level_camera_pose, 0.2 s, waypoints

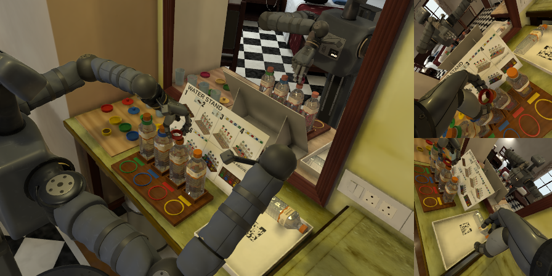R 179 654 626, 0 100 0, 18 0 98, 24, tips 15 20 124, 15 74 126, 6 44 74, -10 40 66, -22 39 60. L -47 723 939, -1 100 1, -85 0 -53, 34, tips 15 -22 124, 24 -70 126, 7 -71 125, -10 -43 56, -22 -42 51. Base. Camera 966, 5 62 79, 100 -7 0
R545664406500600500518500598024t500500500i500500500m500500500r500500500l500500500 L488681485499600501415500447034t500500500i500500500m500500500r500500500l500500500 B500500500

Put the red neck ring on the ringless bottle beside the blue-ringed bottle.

R545663407i500500499 L490681484500600501415500447019t501487497i499507499m500504499l501501500
